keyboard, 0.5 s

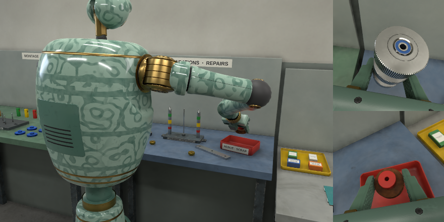R 357 421 1327, 46 65 61, 80 0 -61, 49. L -232 317 1654, 34 64 69, 90 0 -44, 49. Base. Camera 1372, 0 25 97, 100 -1 0

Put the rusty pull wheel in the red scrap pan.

R> d3 f21 s1 x9 L> x9
